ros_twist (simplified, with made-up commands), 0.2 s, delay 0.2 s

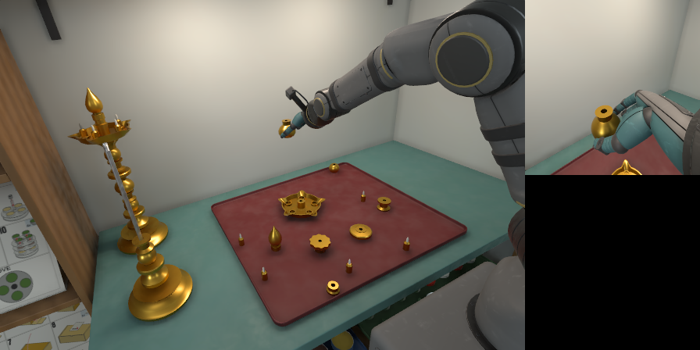R 643 52 1107, 61 46 -65, 61 -80 1, 28, tips 13 10 104, 12 64 105, 5 38 53. Base. Camera -24 417 1378, 82 -33 -47, -42 -90 -10

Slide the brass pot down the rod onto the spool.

twist: {linear: {x: -0.035, y: 0.210, z: 0.114}, angular: {x: -0.02, y: 0.02, z: 0.41}}
gripper: {position: 0.013}
thumb: {thumb_x: 0.000, thumb_y: 0.000, thumb_z: 0.000}
index: {index_x: 0.000, index_y: 0.000, index_z: 0.000}
middle: {middle_x: 0.000, middle_y: 0.000, middle_z: 0.000}
cmd_vel: {linear: {x: 0.000, y: 0.000}, angular: {z: 0.00}}
